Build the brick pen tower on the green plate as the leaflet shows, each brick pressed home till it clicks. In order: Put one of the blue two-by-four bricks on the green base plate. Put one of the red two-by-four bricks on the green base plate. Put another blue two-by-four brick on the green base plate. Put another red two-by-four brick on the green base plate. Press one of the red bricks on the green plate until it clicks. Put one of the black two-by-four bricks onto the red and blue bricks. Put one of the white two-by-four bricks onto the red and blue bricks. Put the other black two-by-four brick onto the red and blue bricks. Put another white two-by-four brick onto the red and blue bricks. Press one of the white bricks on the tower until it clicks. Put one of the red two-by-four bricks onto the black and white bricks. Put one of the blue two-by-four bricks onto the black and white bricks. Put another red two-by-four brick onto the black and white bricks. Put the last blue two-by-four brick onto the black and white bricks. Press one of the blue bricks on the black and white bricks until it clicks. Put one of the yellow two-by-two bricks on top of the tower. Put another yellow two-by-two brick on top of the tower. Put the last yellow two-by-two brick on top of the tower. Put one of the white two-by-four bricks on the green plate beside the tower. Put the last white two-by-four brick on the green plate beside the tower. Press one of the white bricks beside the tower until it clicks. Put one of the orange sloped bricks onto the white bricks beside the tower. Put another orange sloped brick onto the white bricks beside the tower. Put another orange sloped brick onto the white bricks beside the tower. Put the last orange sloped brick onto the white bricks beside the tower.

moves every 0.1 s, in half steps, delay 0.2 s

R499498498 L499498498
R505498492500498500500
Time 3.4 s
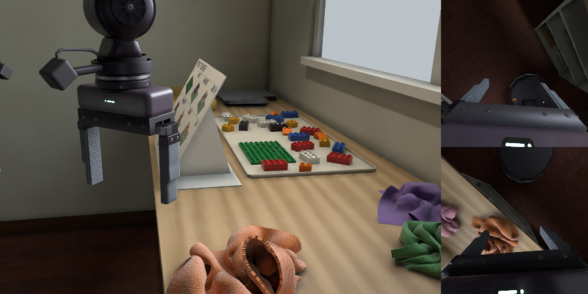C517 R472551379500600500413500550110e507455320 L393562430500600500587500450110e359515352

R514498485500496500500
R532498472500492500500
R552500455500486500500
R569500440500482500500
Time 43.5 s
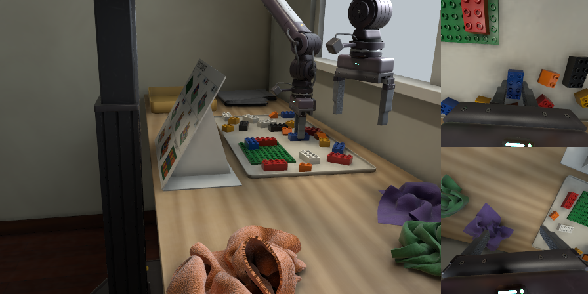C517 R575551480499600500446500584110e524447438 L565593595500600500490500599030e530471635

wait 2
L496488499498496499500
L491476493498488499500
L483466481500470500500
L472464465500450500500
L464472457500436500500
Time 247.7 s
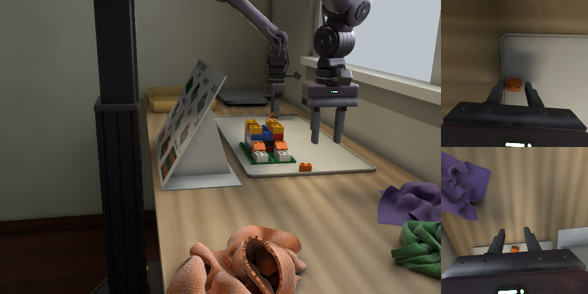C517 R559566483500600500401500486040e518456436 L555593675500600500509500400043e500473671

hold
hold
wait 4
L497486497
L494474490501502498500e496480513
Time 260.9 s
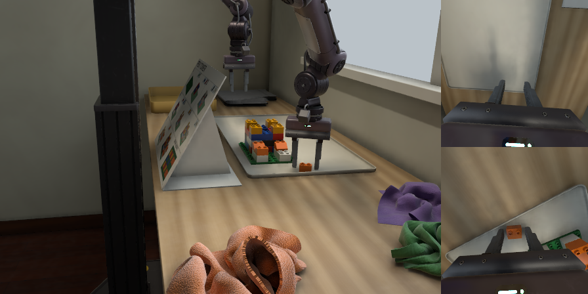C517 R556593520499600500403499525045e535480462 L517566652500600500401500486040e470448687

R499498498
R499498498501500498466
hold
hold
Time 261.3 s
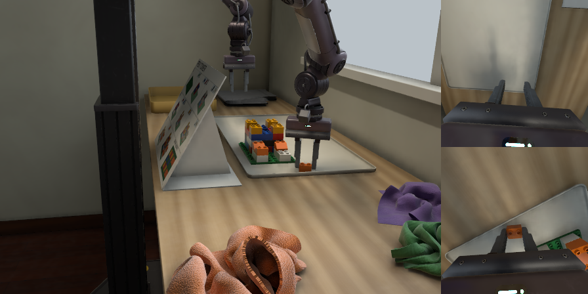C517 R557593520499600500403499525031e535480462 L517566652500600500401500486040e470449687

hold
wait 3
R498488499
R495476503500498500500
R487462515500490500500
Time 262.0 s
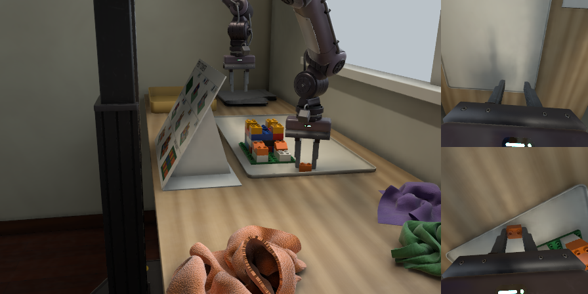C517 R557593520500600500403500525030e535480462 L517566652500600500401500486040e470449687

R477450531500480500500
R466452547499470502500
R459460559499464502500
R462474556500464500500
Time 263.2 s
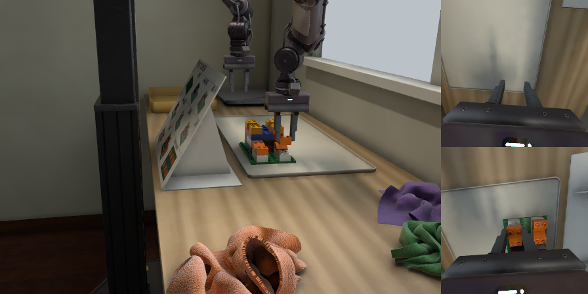C517 R545580538499600499401499487030e541479470 L517566652500600500401500486040e471448687

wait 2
R499502498
R501506498
R501512498
R498516499
R498516499
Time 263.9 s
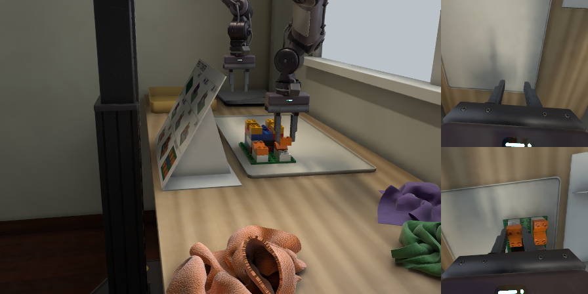C517 R545581538499600499401499487030e541480471 L517566652500600500401500486040e471448687

R498514501
R498512499
R499508498
R499508498
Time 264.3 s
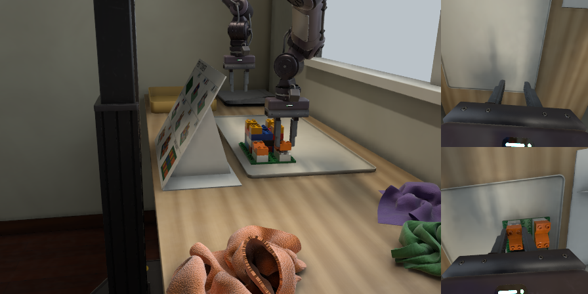C517 R545584538499600499401499487030e541481472 L517566652500600500401500486040e471448687

R498512499
R498512499
R498514499
R498516499
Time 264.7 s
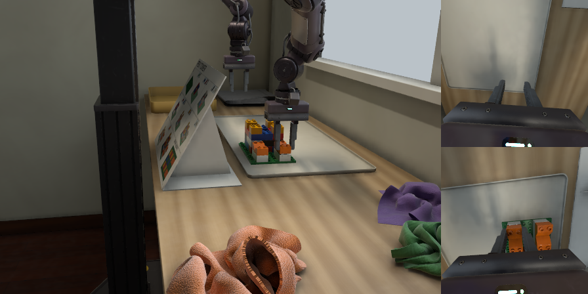C517 R545586538499600499401499487030e541482472 L517566652500600500401500486040e471448687

R498518499
hold
hold
hold
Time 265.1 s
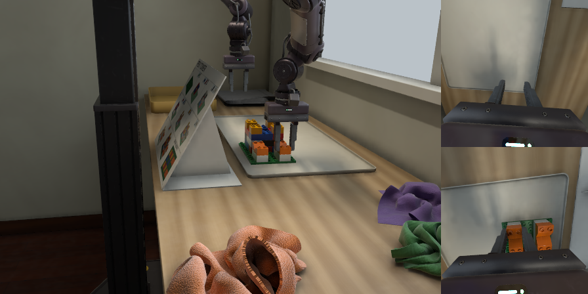C517 R545587538500600499401500487030e540482473 L517566652501600500401501486040e471448687

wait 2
R498510499
R498502499502500501510
R498500499
hold
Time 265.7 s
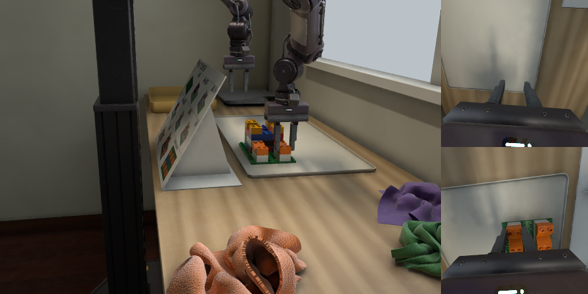C517 R545587538500600499401500487030e540482473 L517566652500600500401500486040e471449687

hold
hold
hold
hold
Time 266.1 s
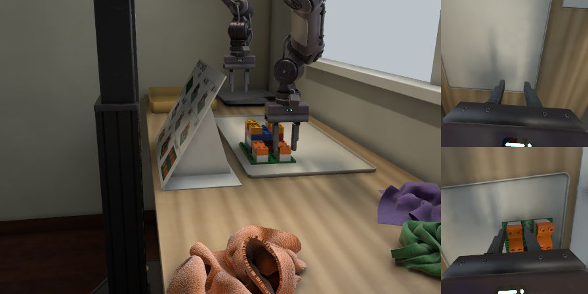C517 R545587539499600500401499486040e540482472 L517566652500600500401500486040e470448687

hold
R499490498 L499498498500500500540
R499476496 L499498498500500500540
R501456490 L499498498500500500540
R502440478500500500540 L499498498500500500540
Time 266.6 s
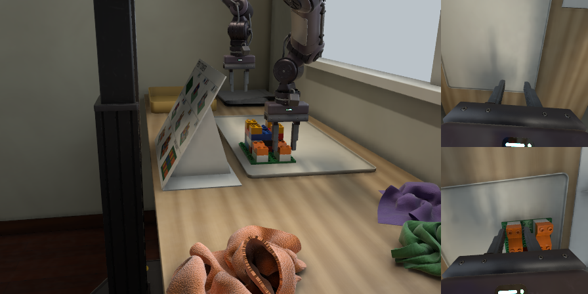C517 R545586538499600500401499486040e540482472 L517566652500600500401500486040e470448687

R507434458500500500540 L499498498500500500540
R508436440500500500540 L499498498500500500535
R511442430500500500540e484450439
R510450428500500500540
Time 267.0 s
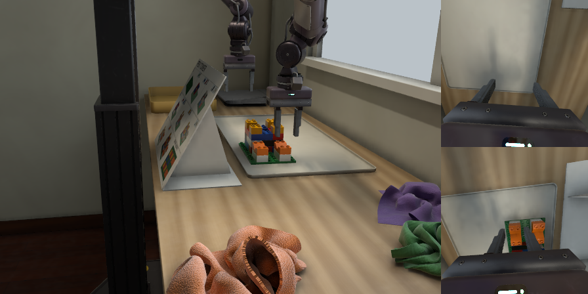C517 R546576535500600500401500487040e540476465 L517566652500600500401500486082e471448687

R509460438500500500540 L498500499
R506468450500500500540
R503478466500500500530
R503488480
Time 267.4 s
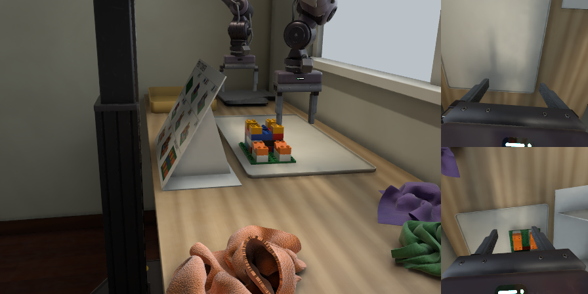C517 R548563519500600500401500487080e534466451 L517566652500600500401500486110e471448687

R500494492
hold
R499500498
hold
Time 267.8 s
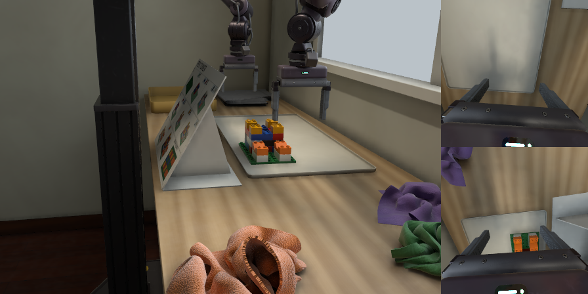C517 R549560514500600500401500487110e531463447 L517566652500600500401500486110e471448687

hold
R498500499
hold
hold
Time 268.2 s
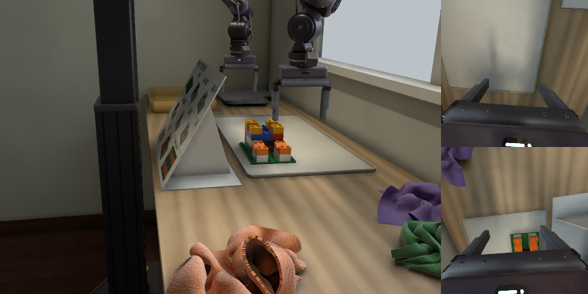C517 R549560514500600500401500487110e531463447 L517566652500600500401500486110e471448687

hold
hold
hold
hold
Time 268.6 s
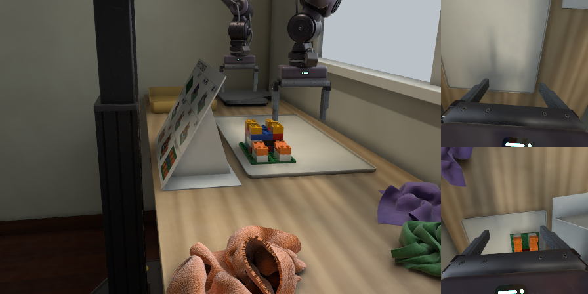C517 R549560514500600500401500487110e532463447 L517566652500600500401500486110e471448687

done
